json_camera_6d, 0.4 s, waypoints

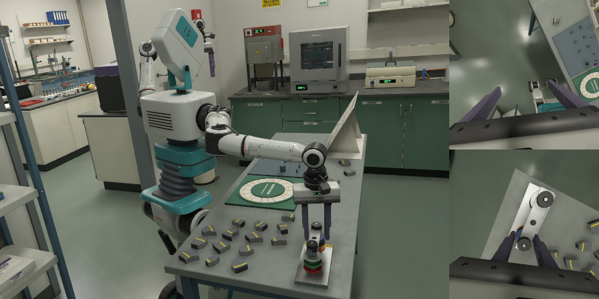R 278 258 1090, 10 94 33, -99 6 12, 48. L -113 -411 1975, 10 94 32, 72 16 -68, 128. Base. Camera 1519, -10 -94 -32
{"right": {"position": [0.278, 0.258, 1.090], "rotation": [-0.094, 0.336, -0.937, -0.990, 0.064, 0.123], "gripper": 0.048}, "left": {"position": [-0.113, -0.411, 1.975], "rotation": [0.686, -0.301, 0.663, 0.721, 0.156, -0.675], "gripper": 0.128}, "base": [0.000, 0.000, 0.000]}

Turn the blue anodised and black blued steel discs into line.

{"right": {"position": [0.278, 0.258, 1.091], "rotation": [-0.071, 0.334, -0.940, -0.992, 0.071, 0.100], "gripper": 0.062}, "left": {"position": [-0.113, -0.411, 1.975], "rotation": [0.686, -0.301, 0.663, 0.721, 0.156, -0.675], "gripper": 0.128}, "base": [0.000, 0.000, 0.000]}
